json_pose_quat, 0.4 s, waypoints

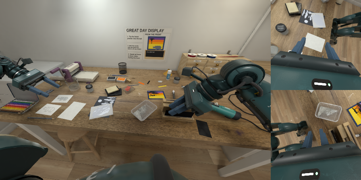R 377 -73 167, 5 55 -83, 100 -9 0, 25. L 386 538 151, 13 -72 -68, -98 -18 1, 68. Base. Camera 114 19 447, 77 17 -61, 22 -98 0
{"right": {"position": [0.377, -0.073, 0.167], "rotation": [0.193, -0.708, -0.645, -0.213], "gripper": 0.025}, "left": {"position": [0.386, 0.538, 0.151], "rotation": [0.257, 0.707, -0.584, 0.305], "gripper": 0.068}, "base": [0.000, 0.000, 0.000]}

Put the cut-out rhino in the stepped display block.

{"right": {"position": [0.377, -0.074, 0.167]}, "base": [-0.016, 0.071, -0.056]}
